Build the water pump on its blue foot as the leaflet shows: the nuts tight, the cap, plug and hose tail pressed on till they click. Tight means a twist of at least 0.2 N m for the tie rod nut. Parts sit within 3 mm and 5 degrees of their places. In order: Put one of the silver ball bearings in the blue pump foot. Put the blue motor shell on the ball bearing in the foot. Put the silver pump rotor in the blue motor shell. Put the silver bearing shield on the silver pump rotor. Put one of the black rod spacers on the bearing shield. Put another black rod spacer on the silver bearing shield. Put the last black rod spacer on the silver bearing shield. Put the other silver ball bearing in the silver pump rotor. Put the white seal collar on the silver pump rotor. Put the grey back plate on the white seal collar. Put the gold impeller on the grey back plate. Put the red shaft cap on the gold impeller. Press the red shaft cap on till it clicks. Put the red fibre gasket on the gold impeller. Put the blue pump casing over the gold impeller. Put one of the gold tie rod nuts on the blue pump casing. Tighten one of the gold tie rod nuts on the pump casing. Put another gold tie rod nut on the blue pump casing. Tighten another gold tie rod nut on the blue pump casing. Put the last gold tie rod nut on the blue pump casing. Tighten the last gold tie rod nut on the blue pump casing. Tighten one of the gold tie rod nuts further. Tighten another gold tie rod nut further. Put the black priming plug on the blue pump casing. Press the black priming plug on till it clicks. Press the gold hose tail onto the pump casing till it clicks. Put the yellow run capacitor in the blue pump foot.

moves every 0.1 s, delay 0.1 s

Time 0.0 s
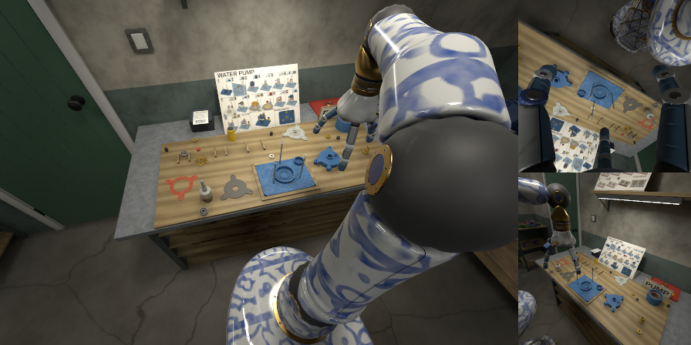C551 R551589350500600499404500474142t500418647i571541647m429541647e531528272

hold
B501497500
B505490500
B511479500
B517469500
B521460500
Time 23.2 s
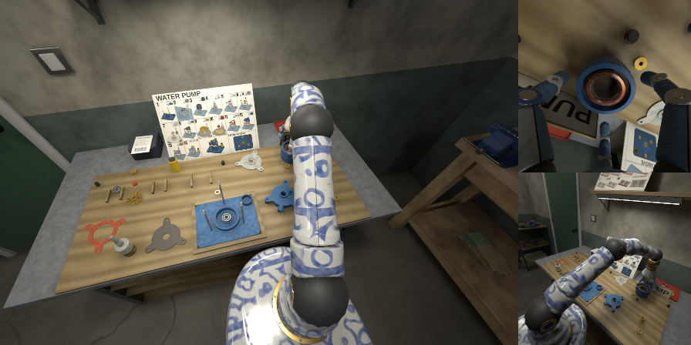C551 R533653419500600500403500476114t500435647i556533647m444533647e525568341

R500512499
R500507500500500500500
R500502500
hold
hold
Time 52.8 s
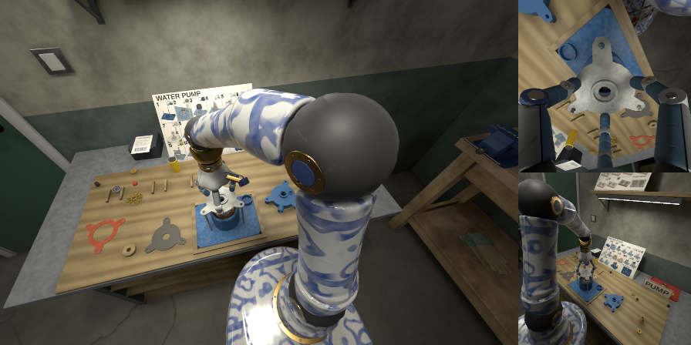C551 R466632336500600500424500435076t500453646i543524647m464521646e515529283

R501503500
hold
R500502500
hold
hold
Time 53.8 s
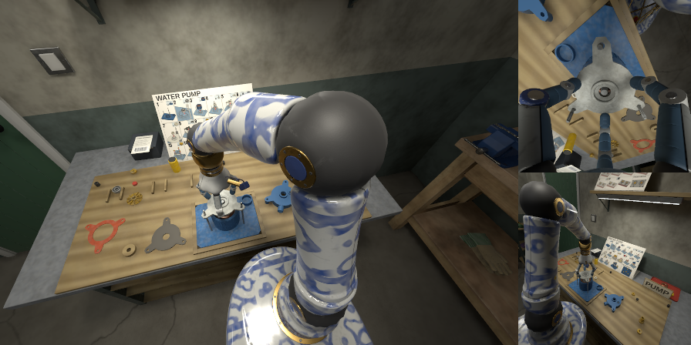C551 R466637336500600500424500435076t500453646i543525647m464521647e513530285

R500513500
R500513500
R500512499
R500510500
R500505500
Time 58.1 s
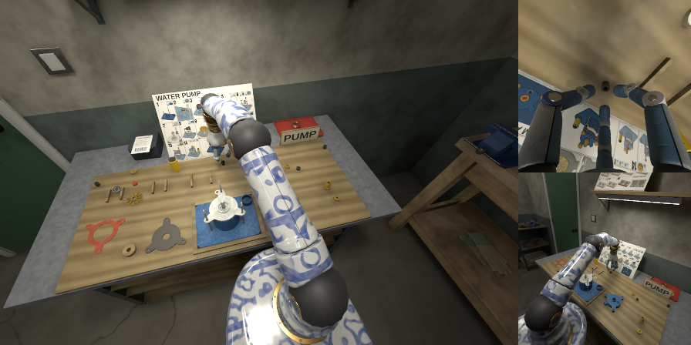C551 R456659405500600499404500471031t500476647i521512646m480512646e492574336

hold
hold
R499509500500499500500
R498517500501499500500
R498517501
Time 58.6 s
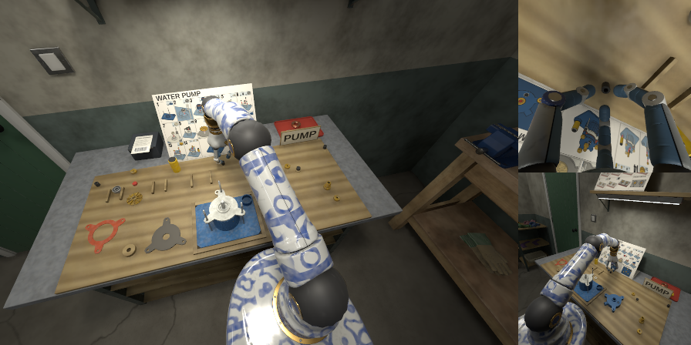C551 R455661405500600500404500471031t500476647i521512646m480512646e491575336

R499512500
R500507500
hold
hold
hold
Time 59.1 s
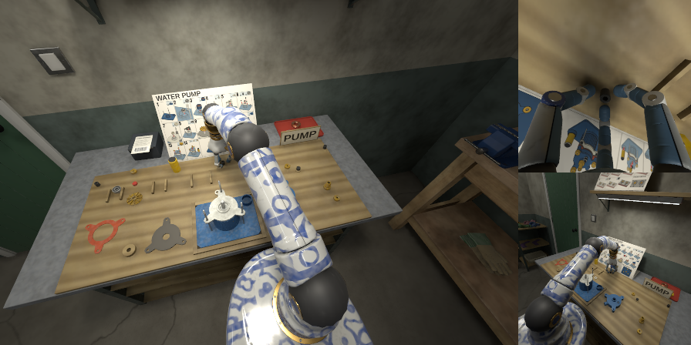C551 R455667406500600500405500470032t500476647i521512646m480512646e491577337

Rt500505500i497498501m504498500
hold
Rt500505500i496498500m504498500
Rt500505500i495497500m504498500
Rt500505500i495497500m504498500
Rt500505500i495498500m504497500
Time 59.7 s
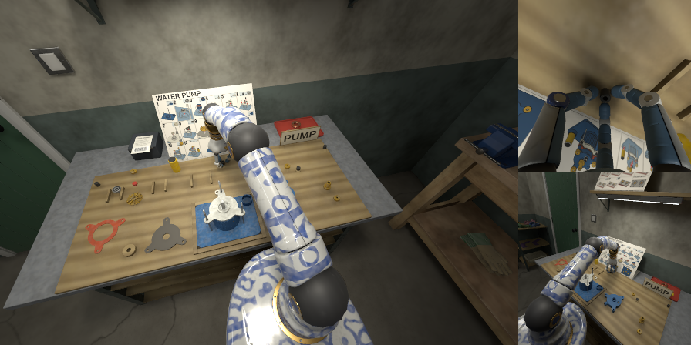C551 R455667406500600500405500470022t500482647i517509647m484510646e491577337

Rt500505500i495497500m504497500
Rt500500499i499500500m504497500
Rt500499499i500499499m504498500
Rm502499500
Rt500506499i493496497m503499498
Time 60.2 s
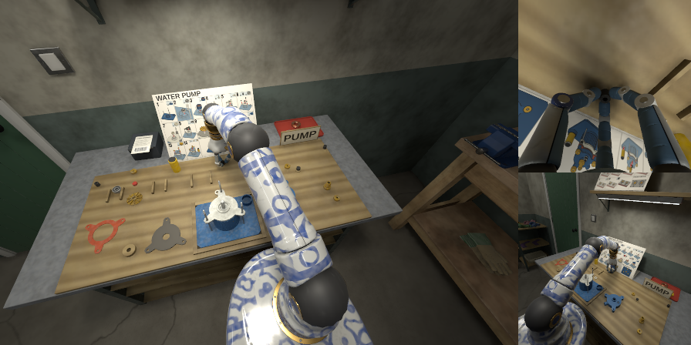C551 R455667406500600500405500470014t500484647i514509647m489506647e491577337

Rt500509497i489494495m506497496
R500493499
R500481499m507496496
R501468496i492493496
R502459490
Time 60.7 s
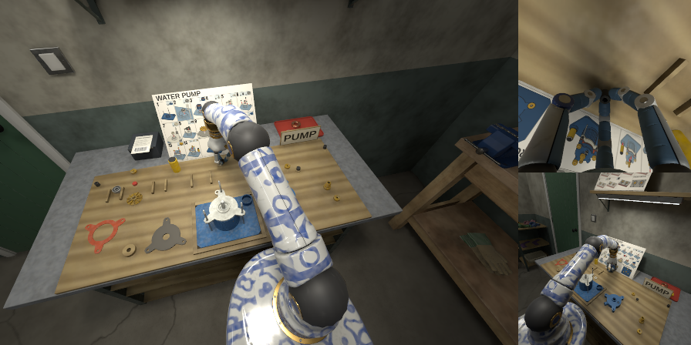C551 R455663405500600501405500470011t500486646i512508647m489506646e491575336

R503456482
R503457475500501499500
R504461469t500508496i490492494m508495495
R505465464499501500500t500509496i489492494m509495495
R506468461i488491493m510494495
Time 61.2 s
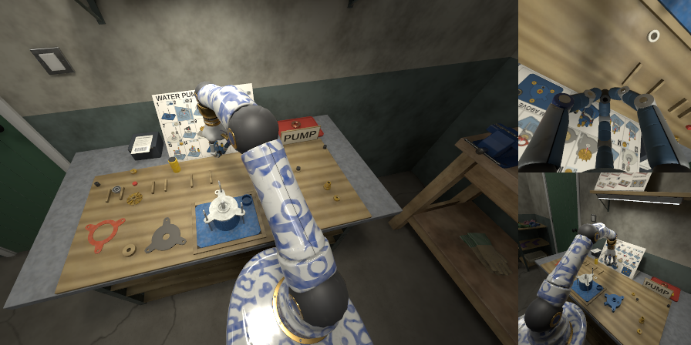C551 R456641395500600501404501471011t500486646i512508647m490506646e495557325

R506471458
R506475456499501500500
R506477455
R506481454
R506485452
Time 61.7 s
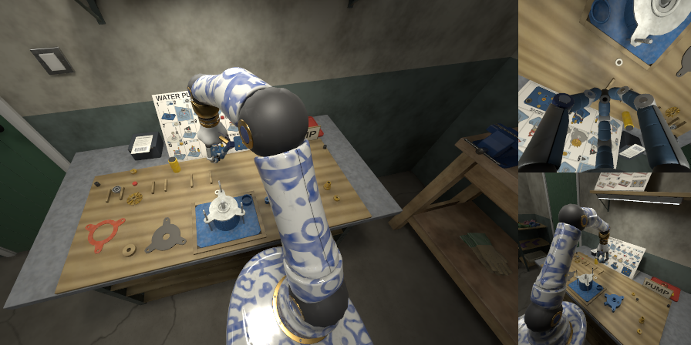C551 R460626372499600501404500473010t500486647i512508647m490505646e503540306

R507491456499501499500
R505500465
R503505478
R501503490
Rt500507497i492493496m506497497
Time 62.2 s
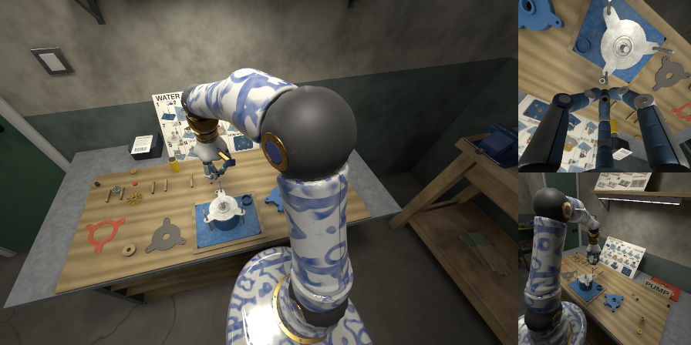C551 R463623352500600501404500473010t500486647i512508647m490505646e510532291

hold
hold
R500505501498500500500
R500511501497500499500
R500512501
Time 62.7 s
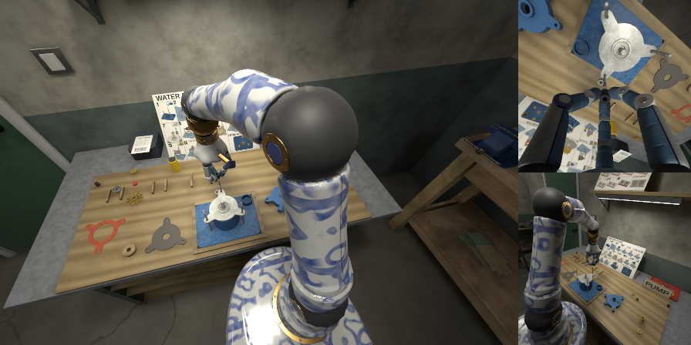C551 R463624352500600500404500473011t500486647i513507647m490506646e510532292

R500510500
R500509500
R500510501
R500515500
R500521499
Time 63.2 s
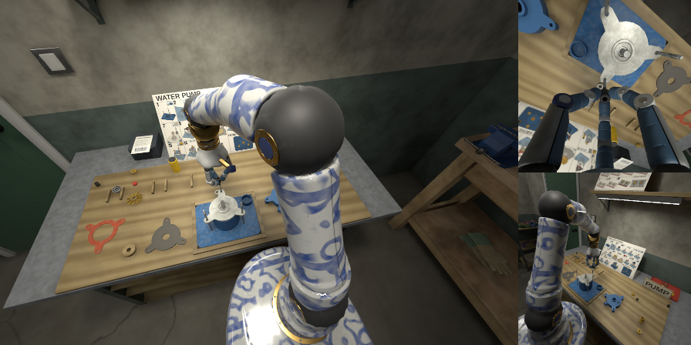C551 R463630352501600498404501473011t500486647i513507647m490506646e508533294

R500524500e491504506
R500524500
R500520500
R501515500
R501508500
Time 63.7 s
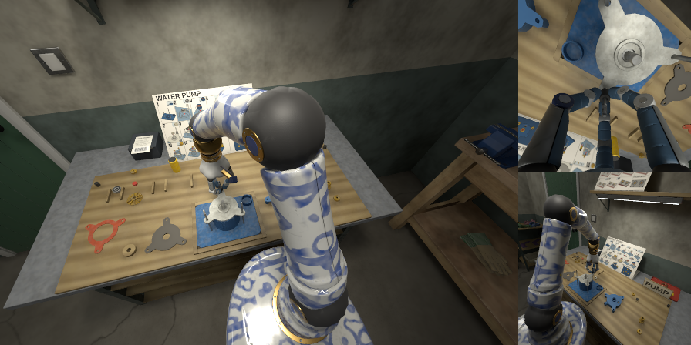C551 R463642352501600498404501473011t500486647i513507647m490506646e504536298

hold
Ri490493494m506495496
Rt501509496i489493494m507495496
Rt500507497i492494496m506496497
Rt500502499i498498499m502499499
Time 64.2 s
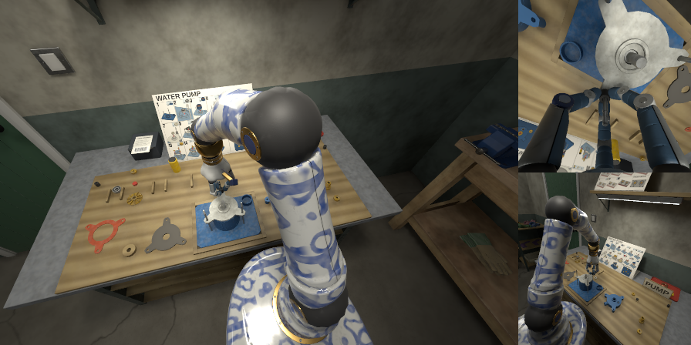C551 R463644352501600498404501473011t500486647i512507647m490505646e504536299

Rt500499500i501500500m500501500
Rt500499500i502501500m499501500
Rt500498500i502501500m498501500
Rt500498500i502501500m498501500
Rt500494500i505502500m495503500
Ri505503499m494504500
Ri504502499
Rm496502500
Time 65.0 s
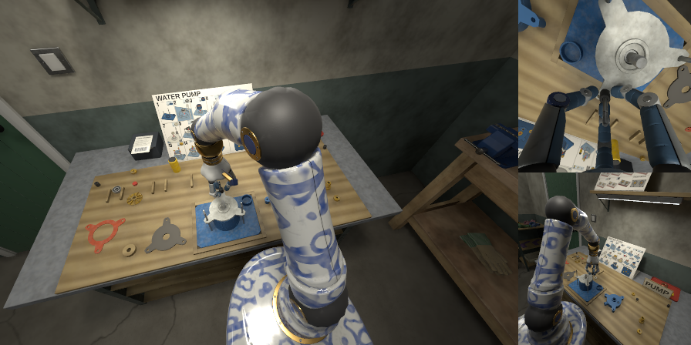C551 R463644352501600498404501473023t500480647i518510647m485509646e504536299

R500498500m498501500
R500491500i499500500
R500481500i499500500
R500470499501500501500
R500463499
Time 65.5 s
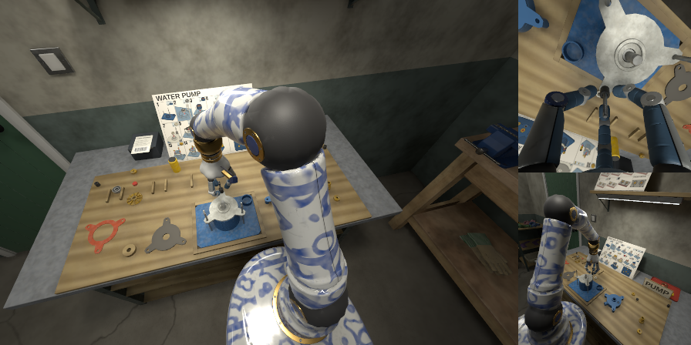C551 R463640352501600498404501473028t500478647i519511646m481511646e505535297

R500464499
R500470500501500500500
R500483500
hold
hold
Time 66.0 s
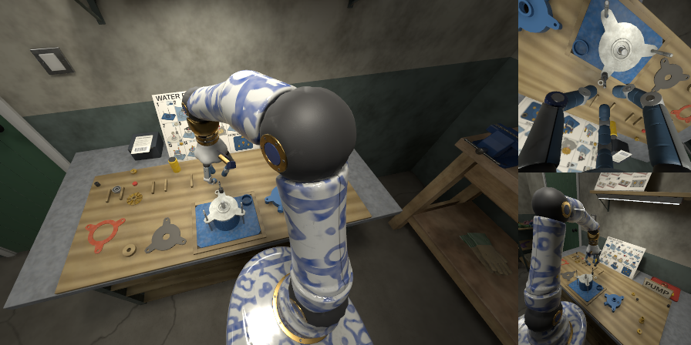C551 R463624352500600500404500473027t500478647i519511646m481511646e509532291

R500500501
hold
B499493500
B498481500
B497468500
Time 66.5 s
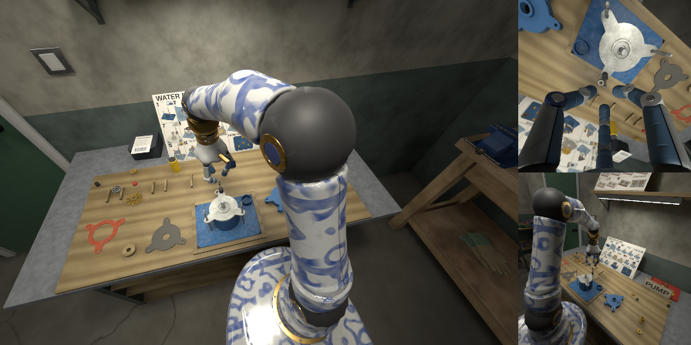C551 R463624352500600500404500473027t500478647i519511646m481511646e510532291

B497459500
B496455500
B496456500
B496462500
B498472500
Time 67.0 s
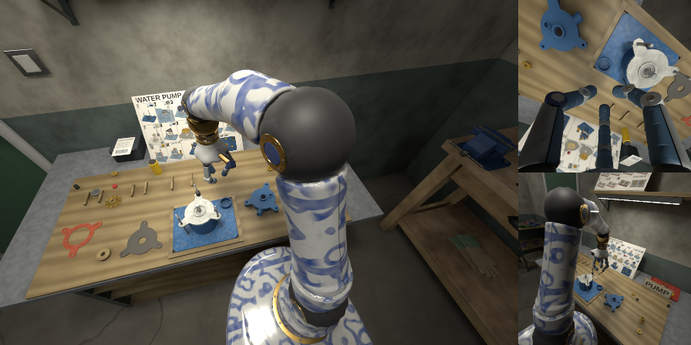C551 R463624352500600500404500473027t500478647i519511646m481511646e509532291

B499484500
hold
hold
hold
hold
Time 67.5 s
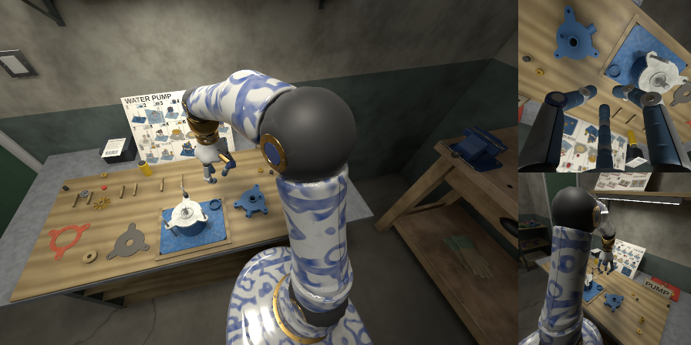C551 R463624352500600500404500473027t500478647i519511646m481511646e510532291

hold
hold
R510498509t500498499i502501500m498501500
R522498519
R531503527t500498500
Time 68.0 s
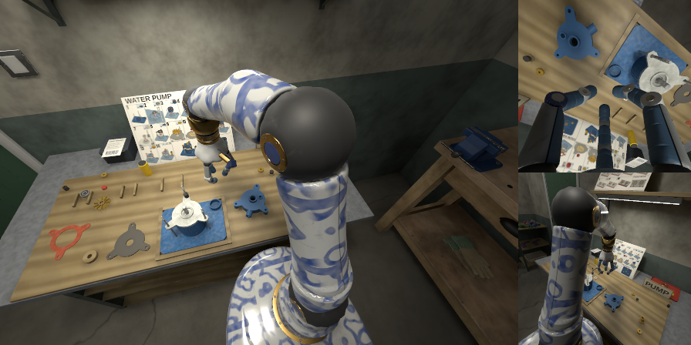C551 R465623353500600500404500473028t500478647i519511646m481511646e510532292

R537508533
R539510535
R540512535
R539513534
R539514534
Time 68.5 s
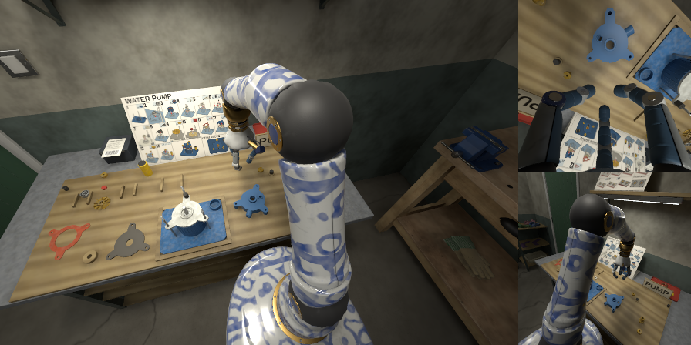C551 R483627370500600499404500473032t500476647i521512646m479512646e512535300

R538514534
R538515534
R539515534501500499500
R538515534
R538516533
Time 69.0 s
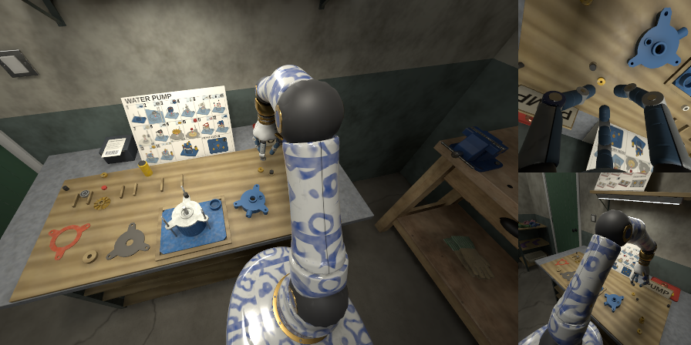C551 R504635389500600499404500473032t500476647i521512646m479512646e516542315

R538517533
R538517534
R537518534
R537518533
R537519532
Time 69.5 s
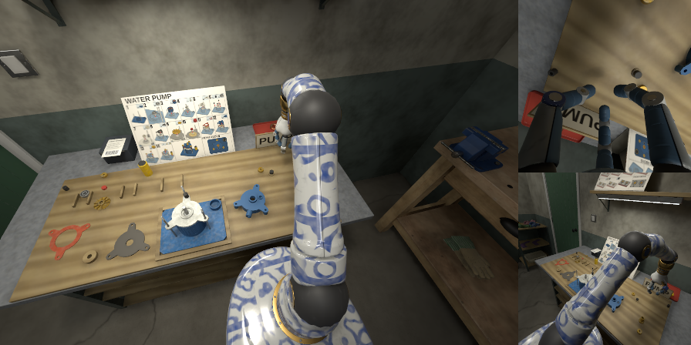C551 R525645408500600499404500473032t500476647i521512646m479512646e523555331

R537520533
R535521532
R528521526
R520519519
R510511510
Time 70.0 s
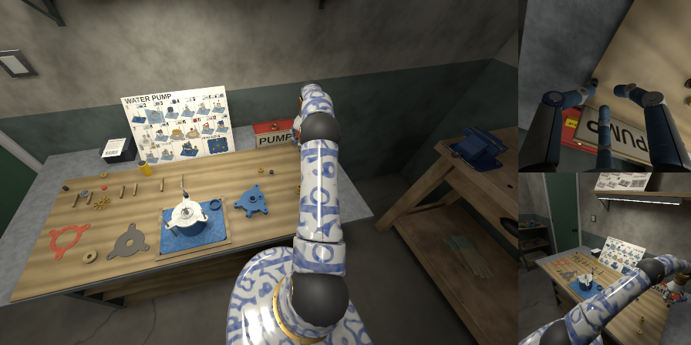C551 R543656424500600499404499473032t500476647i521512646m479512646e533577345

R503504504501499499500
hold
hold
R499509501
R499518501500501501500
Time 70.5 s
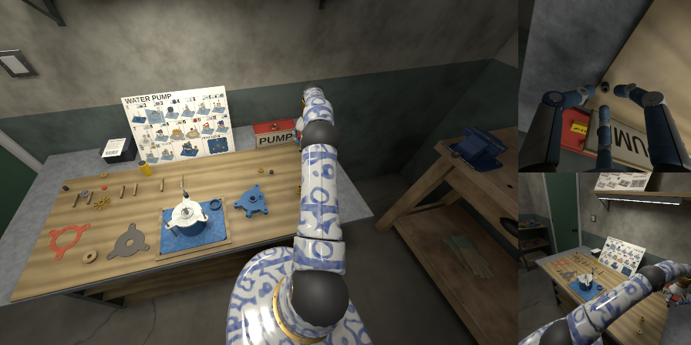C551 R546659427500600500404500473032t500476647i521512646m479512646e535582347

R498519501
R499514501501500500500
R499507500
R500502500
R500500500
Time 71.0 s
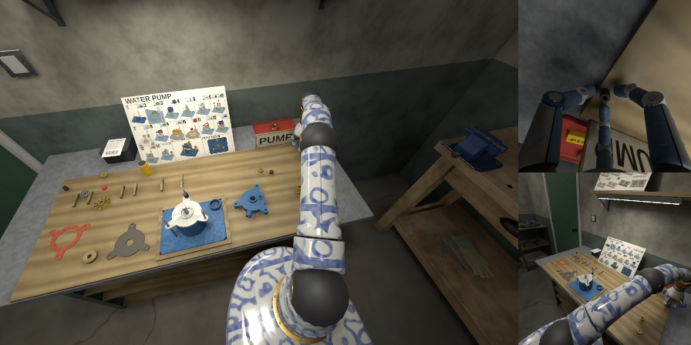C551 R546667427500600501404500473032t500476647i521512646m479512646e535585348

hold
Rt500503500i498498500m502499500
Rt500506500i496497500m504498500
hold
Rt500506500i496498500m504498500
Rt500506500i496498500m504498500
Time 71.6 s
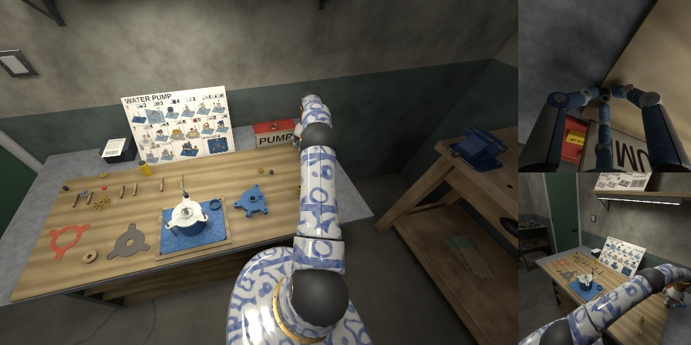C551 R545667428500600501404500473023t500481647i517510647m482510646e535585348

Rt500505500i496498500m504498500
Rt500506500i496498500m504498500
Rt500501500i500499500m504498500
Rt500500499i500500499m504498500
Rm504497500
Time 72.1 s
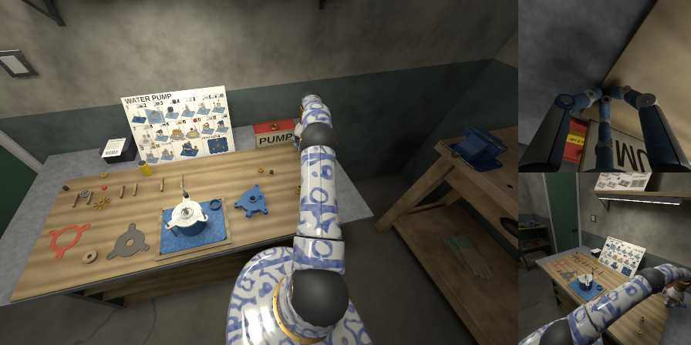C551 R545667428500600501404500473014t500486647i515509647m488507647e535585348

Rm504497500
Rt500503499i497498499m502499499
Rt500506498i493495497m505498497
Rt500509496i489493495m509496494
R500498500t500509496i488493494m510494494
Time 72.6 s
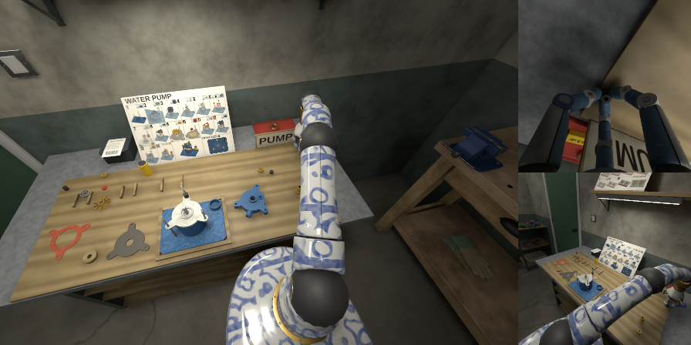C551 R545667428500600501404500473012t500487647i515509646m490506646e535585348

R498486498t500506497i492495496m506497496
R493474494
R481469484m506497497e485463486
R470470473
R463473467
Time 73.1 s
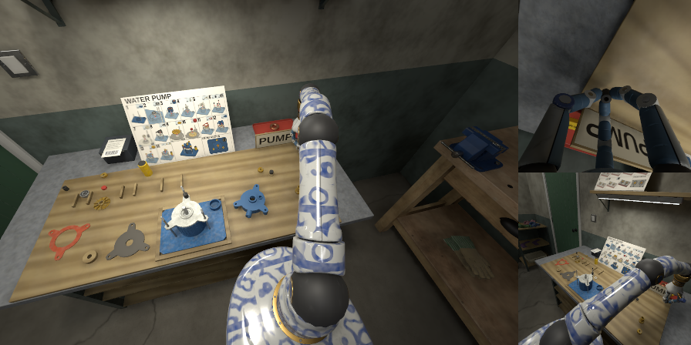C551 R540656423500600501404500473011t500487646i514509646m490506646e532576345

R461477465t500507497i491493495m508496496
R460481465t500508497i490493495m509495495
R460482465499501501500t500508496i490492494
R459483464
R459484464i489492494
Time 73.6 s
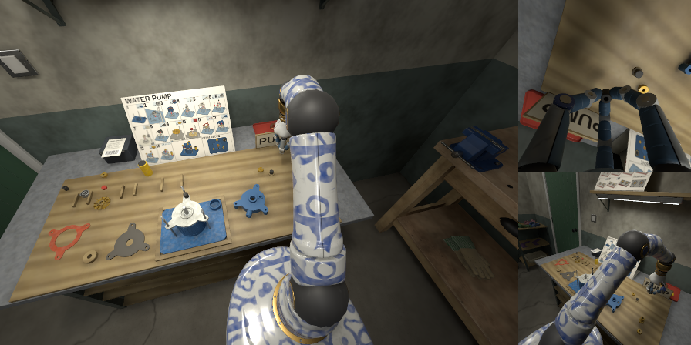C551 R519645404500600502403500474010t500487646i514509646m491505646e521553329

R458485464
R458486464
R458487464
R458487464
R458487463
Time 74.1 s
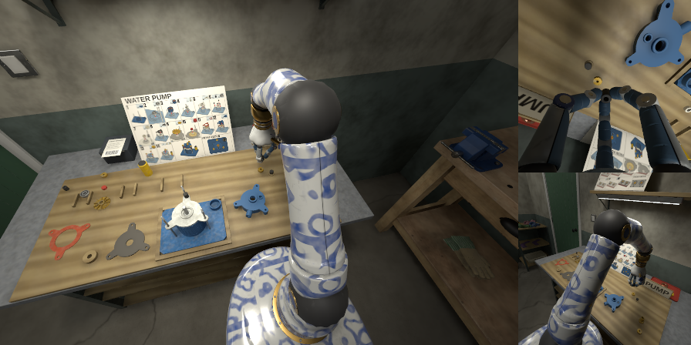C551 R497637384500600501403500474010t500487646i514509646m491505646e514541313

R459487464
R459488464
R458489464
R459489464499501501500t500507497i491493495m507497496
R458489463t500506497i492494496m506497497
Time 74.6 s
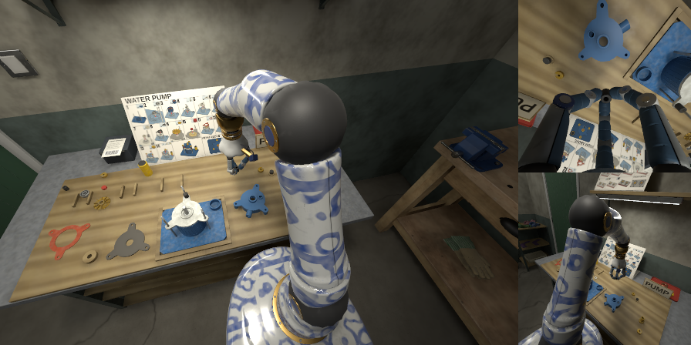C551 R474631364500600501403500474010t500487646i514509646m491505646e510535299

R459490464
R459490464i493494496
R458490463
R458491463
R458492464
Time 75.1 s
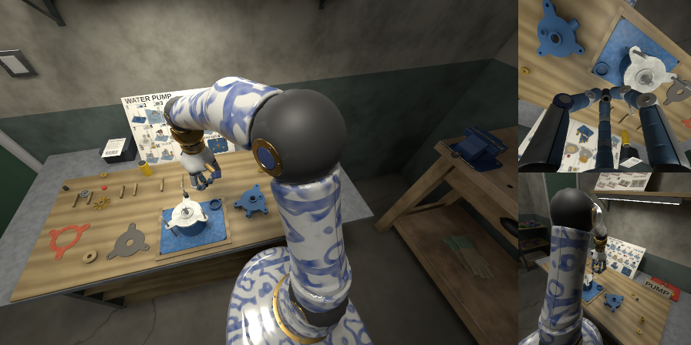C551 R452625344500600501403500475011t500487646i515508646m491506646e507533291

R458493464e485502492
R459494463
R459495464
R464499469
R473503476i491494495
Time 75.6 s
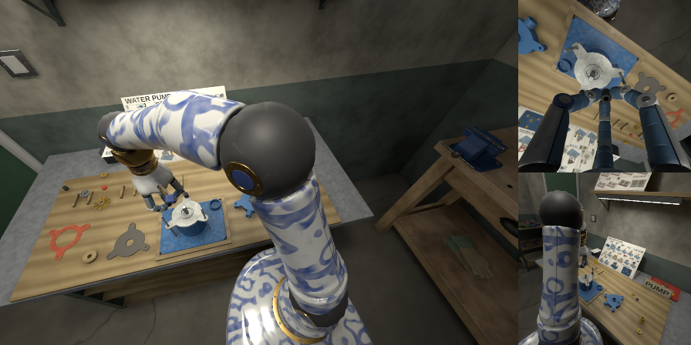C551 R430622324500600501403501475011t500487646i515508646m491506646e499534287

R485503487m505497497
R495501496i492494496
R500500500
hold
R501500500
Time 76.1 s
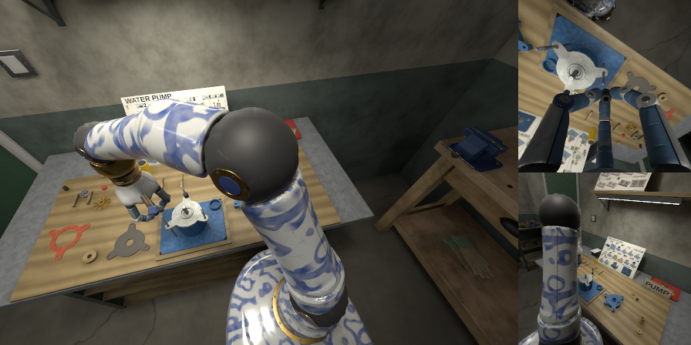C551 R424623319500600501403500475011t500487646i514508646m490506646e495535287

R504505501499500500500
R506510501498500499500
R504511501
R501510500
R501509500
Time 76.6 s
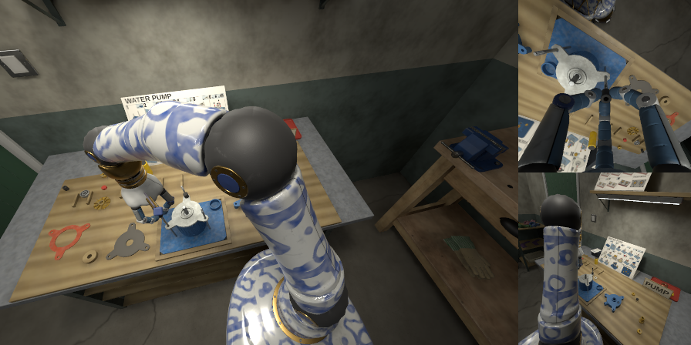C551 R426627319501600499403500475011t500487646i514508646m490506646e495536288

R501510500
R500515500
R500520500
R500524500
R500524500
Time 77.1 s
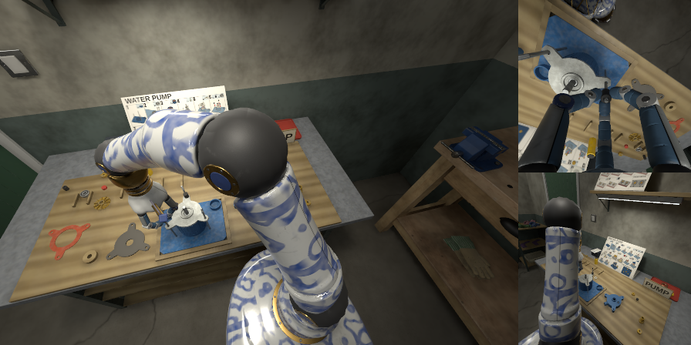C551 R426636319501600499403501475011t500487646i514508646m490506646e493537289

R500520500
R500515499
R500507500t501506498i491494496m505498498
R501502500
hold
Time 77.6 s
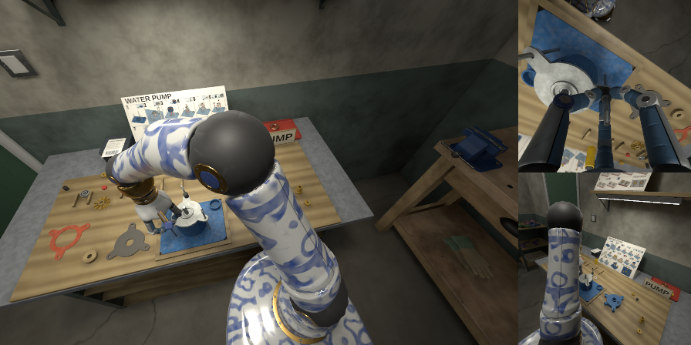C551 R426644319501600499403500475011t500487646i514508646m490506646e490539291

hold
Rt501504498i493495496m504498498
Rt500501499i498498499m501499499
Rt500499500i501500500m499500500
Rt500499500i501501500m499501500
Rt500498500i502501500m498501500
Rt500497500i502501500m498502500
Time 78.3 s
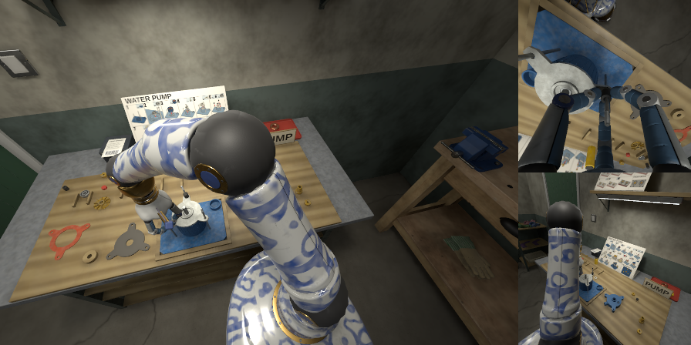C551 R426644319501600499403500475014t500486647i516510647m489507646e490539291

Rt500494500i505503500m494504500
Rt500493500m493504500
Rt500495500i502501500
hold
R500498500i499499500
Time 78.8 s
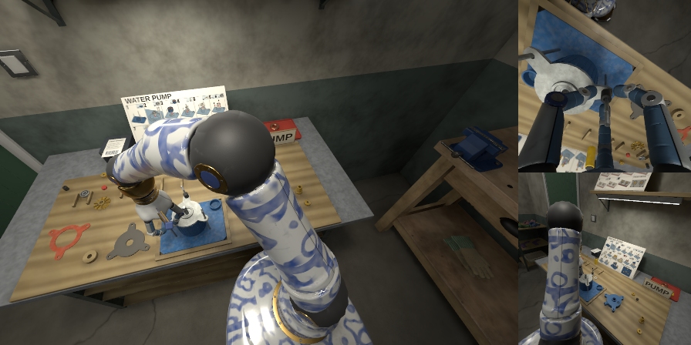C551 R426644319501600499403500475028t500478647i520512647m482511646e490539291

R500491500
R500481500
R500470499
R500463499500500501500
R501464500
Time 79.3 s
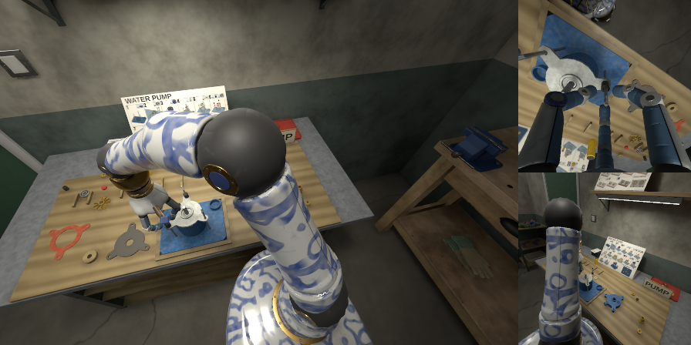C551 R426634319500600499403500475028t500478647i519511647m481511646e493537289

R501470501
R500483500
R500494500
hold
hold
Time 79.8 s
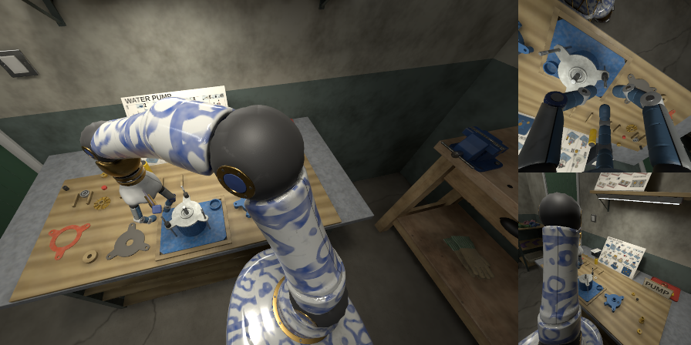C551 R426624319500600499403500475028t500478647i519511647m481511646e497535287

hold
B500502500
B500506500
B500510500
B500514500
B501518500
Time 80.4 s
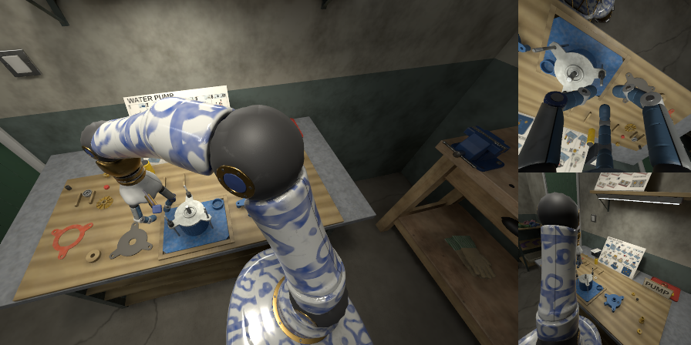C551 R426624319500600499403500475028t500478647i519511647m481511646e497535287

B501522500
B501525500
B500528499
B501532499
B501535500
